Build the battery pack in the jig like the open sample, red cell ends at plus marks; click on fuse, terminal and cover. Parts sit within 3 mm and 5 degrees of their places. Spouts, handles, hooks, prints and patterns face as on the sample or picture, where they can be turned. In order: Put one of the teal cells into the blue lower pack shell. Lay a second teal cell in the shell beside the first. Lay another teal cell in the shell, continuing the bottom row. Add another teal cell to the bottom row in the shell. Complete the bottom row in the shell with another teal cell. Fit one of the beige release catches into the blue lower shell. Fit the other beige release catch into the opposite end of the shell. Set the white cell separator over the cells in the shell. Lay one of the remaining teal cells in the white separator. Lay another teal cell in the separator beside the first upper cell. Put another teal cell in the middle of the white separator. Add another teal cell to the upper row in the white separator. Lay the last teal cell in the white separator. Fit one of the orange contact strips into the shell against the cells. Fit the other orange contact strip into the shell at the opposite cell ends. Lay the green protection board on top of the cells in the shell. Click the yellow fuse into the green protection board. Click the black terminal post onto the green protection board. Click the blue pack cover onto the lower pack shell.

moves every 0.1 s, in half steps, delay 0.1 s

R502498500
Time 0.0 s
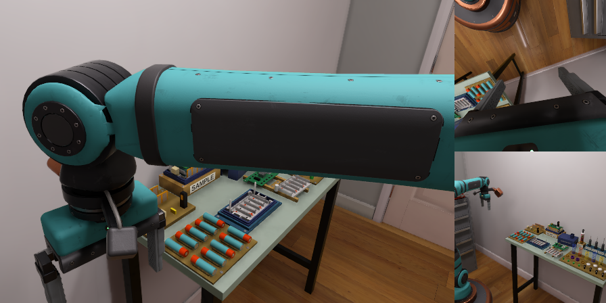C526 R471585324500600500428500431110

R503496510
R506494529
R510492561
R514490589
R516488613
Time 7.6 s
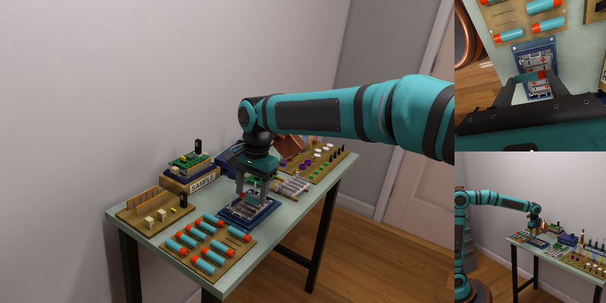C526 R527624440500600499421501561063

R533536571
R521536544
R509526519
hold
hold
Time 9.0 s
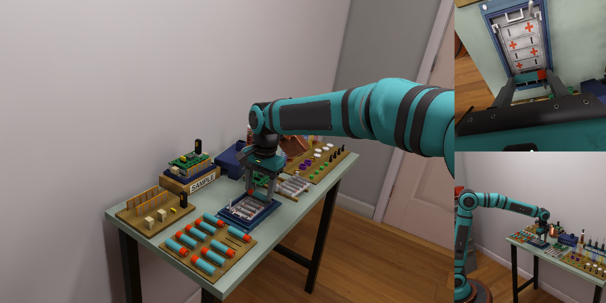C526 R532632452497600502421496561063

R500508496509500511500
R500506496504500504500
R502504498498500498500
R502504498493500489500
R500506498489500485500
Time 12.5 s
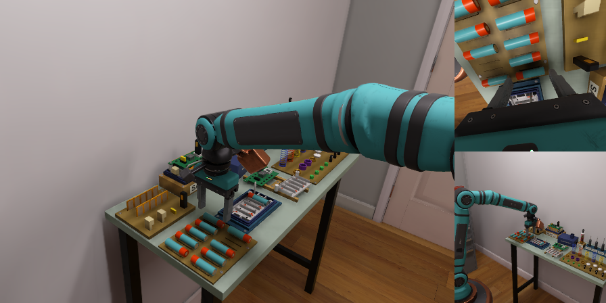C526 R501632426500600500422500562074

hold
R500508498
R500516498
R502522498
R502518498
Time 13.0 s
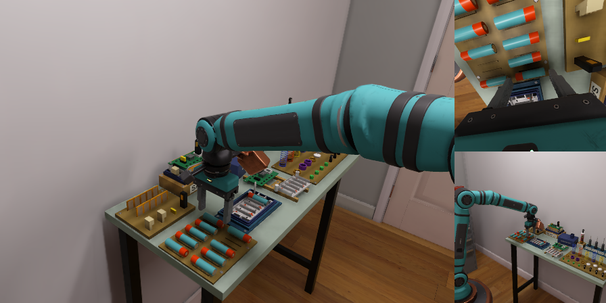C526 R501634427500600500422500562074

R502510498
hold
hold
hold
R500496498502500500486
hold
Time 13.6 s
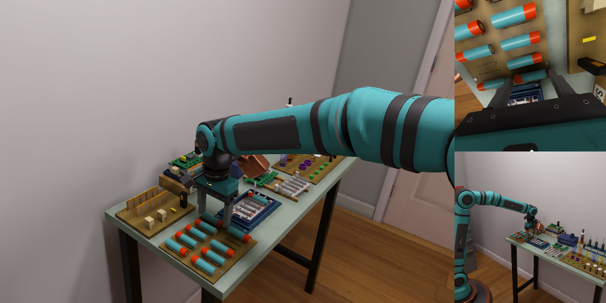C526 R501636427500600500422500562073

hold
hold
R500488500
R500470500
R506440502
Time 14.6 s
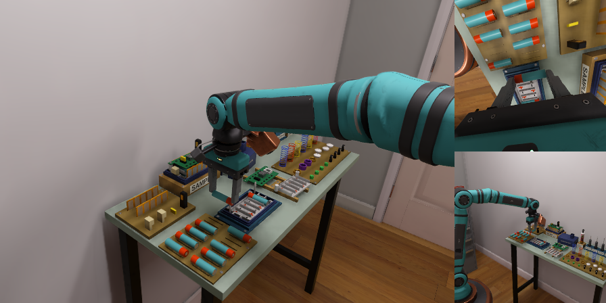C526 R510619434500600500421500562063

R599520573
R593542567500498500500
R572558553
R548562534
R523548516
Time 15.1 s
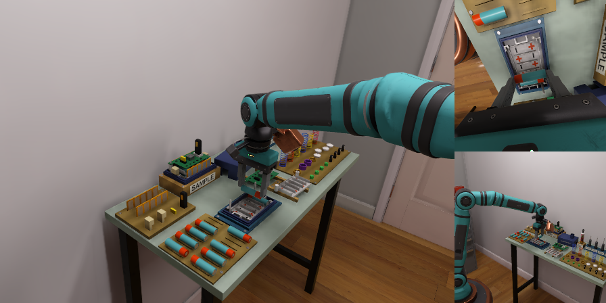C526 R528628447500600500421500561063

R508526503
hold
hold
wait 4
R498498496
hold
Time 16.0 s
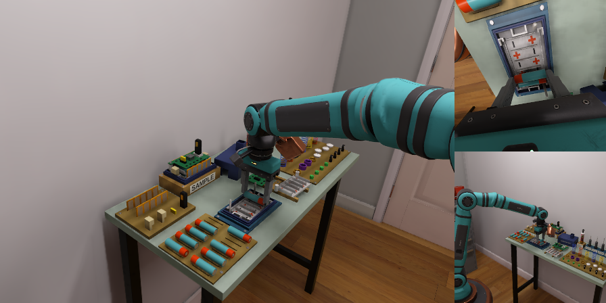C526 R529631448500600500421500561063

hold
R500496498
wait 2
R500502498506500506500
R500506498511500511500
R502508498513500513500
R502506498509500511500
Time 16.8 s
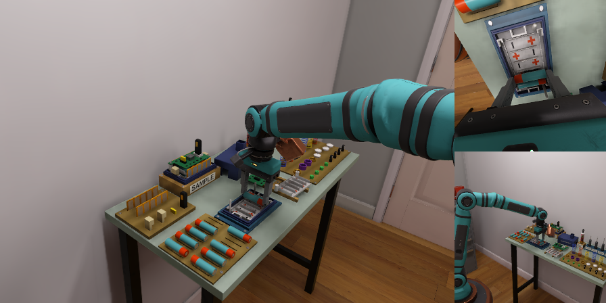C526 R529632448496600503421495561063

R502506498504500504500
R502506496498500498500
R500506498493500489500
R498506498489500485500
R498504500491500487500
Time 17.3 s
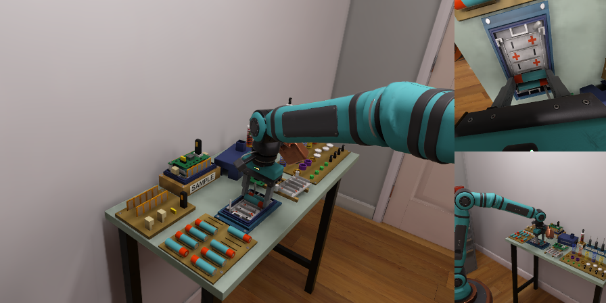C526 R529634448496600504421495561063

R500500498
hold
hold
R500498498500500500511
hold
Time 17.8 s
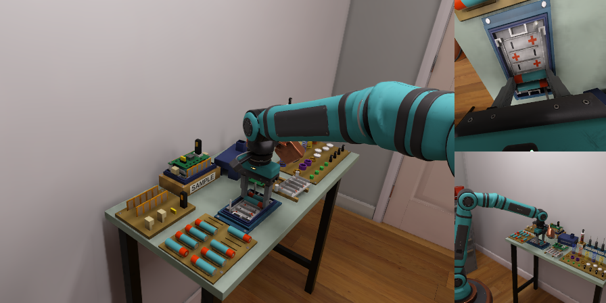C526 R529635448501600501421500561067

hold
R500496498
R500488496
R498472496
R483464483
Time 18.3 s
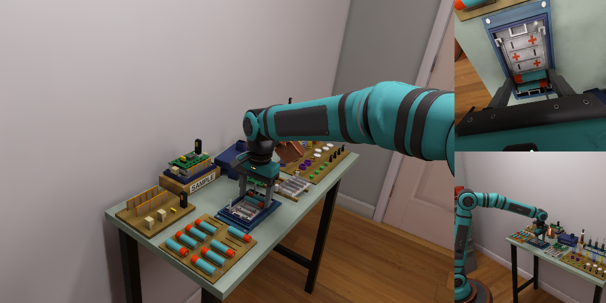C526 R529634448501600500421500561074

R459464463
R432474441
R417484426
R409492421500498502500
R408498419
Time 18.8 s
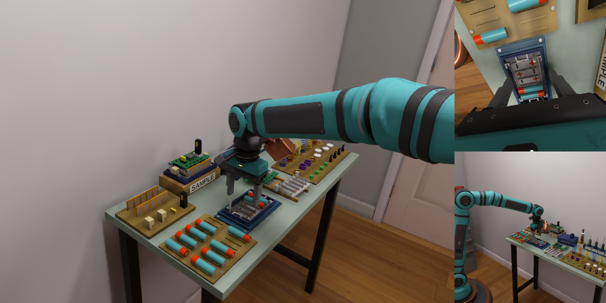C526 R516629436501600501421500561074

R409502421
R413504422
R425510432
R444514448
R464514467
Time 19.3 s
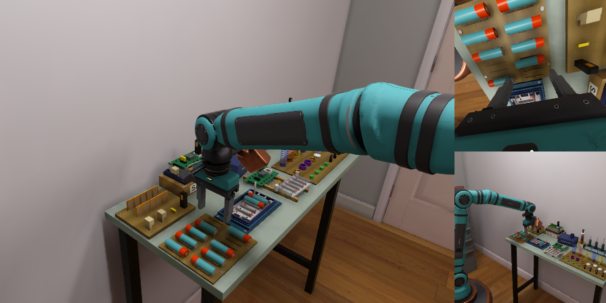C526 R498630421500600501420500561074

R483508485
R494502494
hold
hold
R500498498500498500500
hold
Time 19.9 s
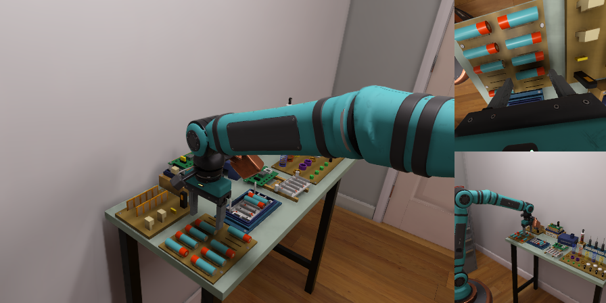C526 R496632419500600500420500560074

hold
hold
R502496500
hold
R504496502
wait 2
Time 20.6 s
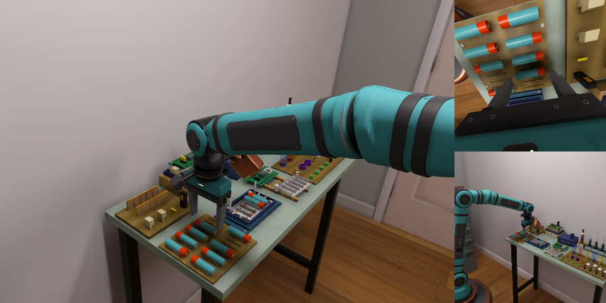C526 R496632420500600500420500560074

hold
hold
R500506498
R500514496
R500520496
R500518498
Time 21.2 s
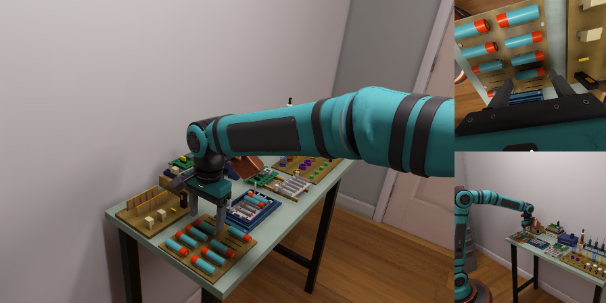C526 R496634419500600500420500560074

hold
hold
hold
R502498498
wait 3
R500498498
hold
hold
R500498498500498500486
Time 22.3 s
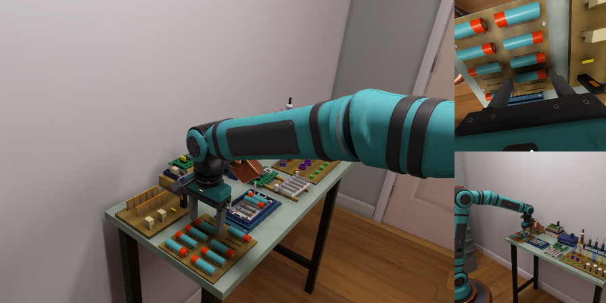C526 R496636419500600500420500560074

hold
hold
hold
R500488498
R502468498
R515444509
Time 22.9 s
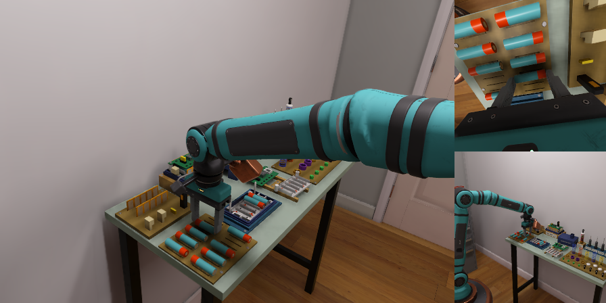C526 R496634419500600500419500559063

R538426529500502500500
R564424551
R585432566
R597448575500502500500
R600466580500504500500
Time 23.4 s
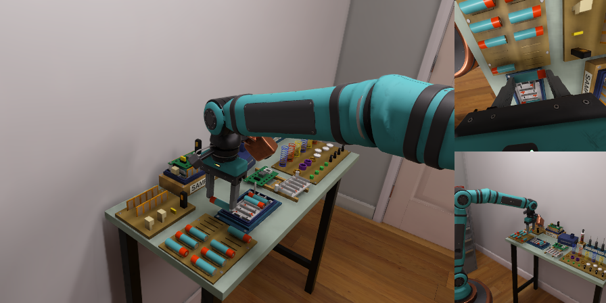C526 R509620430500600500420500560063

R597496577
R583536568
R563564549
R536572527
R515554509
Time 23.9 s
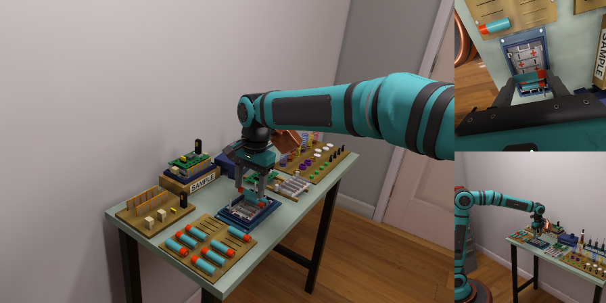C526 R525627443500600499421500561063

R504530500
hold
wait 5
R498496498
hold
hold
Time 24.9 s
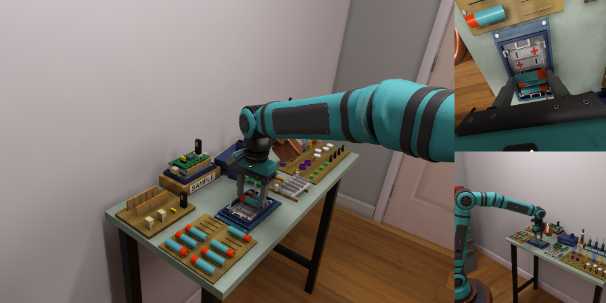C526 R526631444500600500421500561063

hold
R500502498506502506500
R500506498509502513500
R502510498511502515500
R502510496509500513500
R500508496506500504500
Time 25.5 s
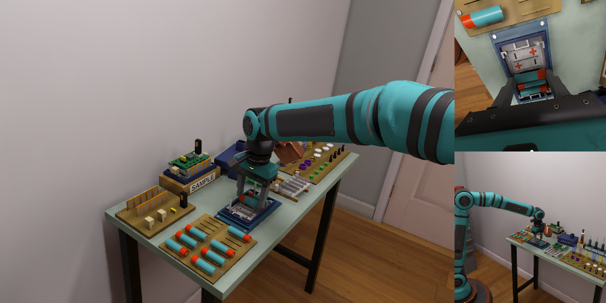C526 R526633444494600504422492562063

R502504496500500498500
R500504496493500489500
R500504498489500485500
R498504500491500487500
hold
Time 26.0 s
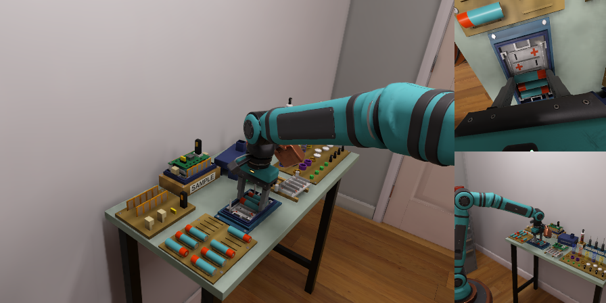C526 R526634443498600502422497562063

R500498498498500498500
hold
hold
R500498498500500500511
hold
